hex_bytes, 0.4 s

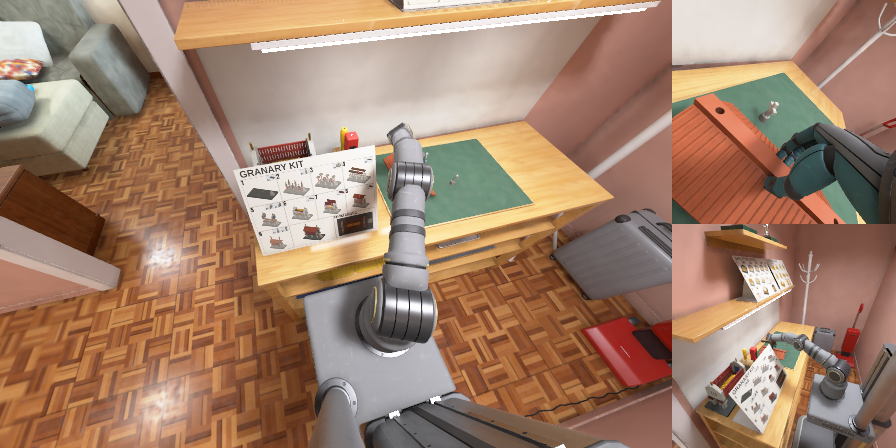R 308 653 681, -1 100 5, 97 0 24, 24, tips 13 22 105, 18 59 105, 4 58 105. Base. Head -15 58. Camera 717, 0 85 53, 100 0 0

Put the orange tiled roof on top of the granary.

7FC803800800800800C578008047F18007BE7FB8008067FB800800800800800
